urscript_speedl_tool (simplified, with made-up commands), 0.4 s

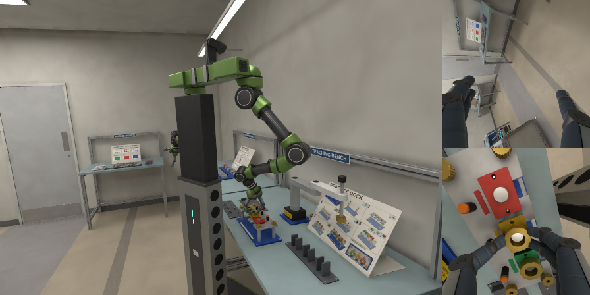R 158 585 1247, -5 100 -1, -100 -5 0, 31, tips 0 -24 144, 12 24 146, -12 25 146. L -445 349 1823, -56 58 59, 39 82 -42, 126, tips 0 75 145, 12 -74 147, -12 -74 147. Base. Camera 1522, -1 16 99, 100 6 0

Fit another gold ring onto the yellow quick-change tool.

right: speedl(in_tool([0.000, 0.002, 0.005, 0.00, 0.00, 0.00]), a=5)
right: rq_move(222)
right: set_thumb([0.000, 0.006, -0.007])
right: set_index([0.000, 0.003, 0.002])
right: set_middle([0.000, 0.003, 0.001])
left: speedl(in_tool([-0.001, 0.000, 0.001, 0.00, 0.00, 0.00]), a=5)
left: rq_move(0)
left: set_thumb([0.000, 0.000, 0.000])
left: set_index([0.000, 0.000, 0.000])
left: set_middle([0.000, 0.000, 0.000])
set_base([0.000, 0.000, 0.000])
